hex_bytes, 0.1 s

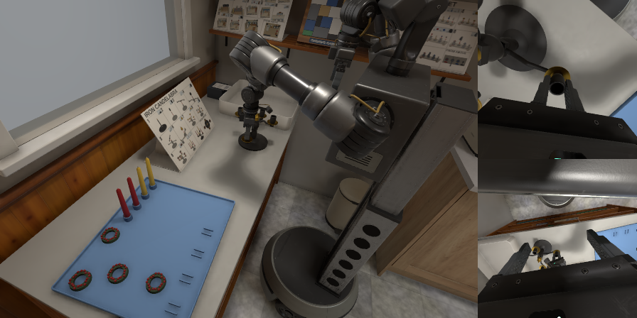R 344 304 788, 0 100 0, -30 0 -95, 110. L 90 641 945, 0 100 0, -9 0 -100, 28. Base. Camera 766, 5 64 77, 100 -8 0

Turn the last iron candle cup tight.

8008008008008008000008008008007FF80165F9CD800800800
